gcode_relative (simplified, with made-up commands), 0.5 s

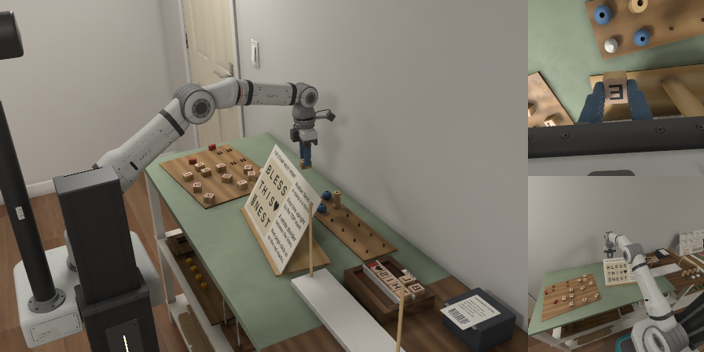R 122 -708 183, -1 0 -100, -98 18 1, 27. Base. Camera -1303 93 978, 81 -37 -46, -44 -90 -5

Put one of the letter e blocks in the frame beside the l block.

G91 G1 X0.0 Y0.4 Z0.5 A-0.3 B-0.2 C0.0 S0.0
M100 (base) -60.6 0.0 0.0
